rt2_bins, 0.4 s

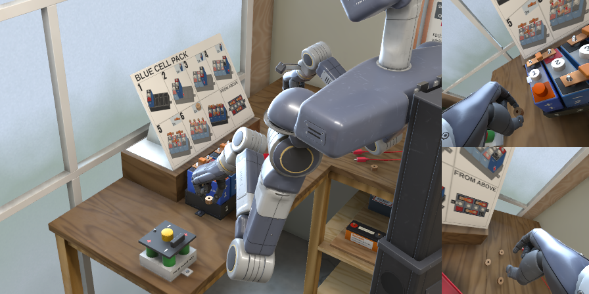R 624 -296 173, 0 0 -100, 96 -29 1, 16, tips 15 25 124, 16 69 125, 7 43 74, -10 40 66, -21 39 60. L 424 175 103, 0 0 -100, -84 -55 0, 7, tips 16 -31 124, 16 -61 125, 7 -45 63, -10 -42 57, -22 -42 52. Base. Camera -666 954 1085, 68 -51 -52, -60 -80 1

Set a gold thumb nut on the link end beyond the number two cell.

0 128 128 128 128 128 128 212 128 128 128 128 128 128 128 128 128 128 128 128 128 128 128 176 132 179 128 128 101 255 128 128 128 128 128 128 128 128 128 128 128 128 128 128 128 128 128 128
